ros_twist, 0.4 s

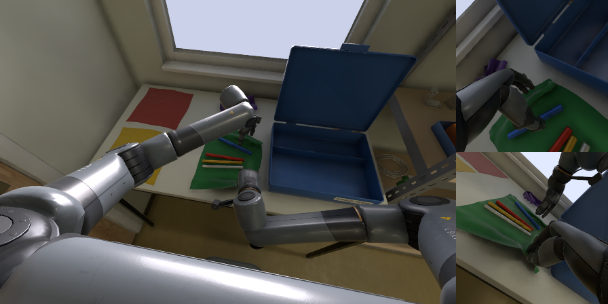R 412 8 834, 17 1 -99, 98 3 17, 0, tips 15 42 123, 24 49 124, 6 50 126, -13 47 121. L 620 28 851, -29 1 -96, -90 33 28, 70, tips 17 -3 124, 28 -90 125, 6 -90 125, -16 -90 121. Base. Head 10 56. Camera 120 12 1476, 55 10 -83, 17 -99 0

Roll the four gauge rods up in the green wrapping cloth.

right_twist: {linear: {x: 0.000, y: 0.000, z: 0.000}, angular: {x: 0.00, y: 0.00, z: 0.00}}
right_gripper: {position: 0.000}
right_thumb: {thumb_x: 0.000, thumb_y: 0.000, thumb_z: 0.000}
right_index: {index_x: 0.000, index_y: 0.000, index_z: 0.000}
right_middle: {middle_x: 0.000, middle_y: 0.000, middle_z: 0.000}
right_ring: {ring_x: 0.000, ring_y: 0.000, ring_z: 0.000}
left_twist: {linear: {x: -0.027, y: -0.047, z: -0.026}, angular: {x: 0.01, y: 0.00, z: -0.15}}
left_gripper: {position: 0.070}
left_thumb: {thumb_x: 0.000, thumb_y: 0.000, thumb_z: 0.000}
left_index: {index_x: 0.000, index_y: 0.000, index_z: 0.000}
left_middle: {middle_x: 0.000, middle_y: 0.000, middle_z: 0.000}
left_ring: {ring_x: 0.000, ring_y: 0.000, ring_z: 0.000}
cmd_vel: {linear: {x: 0.000, y: 0.000}, angular: {z: 0.000}}
head: {pan: 0.00, tilt: 0.00}
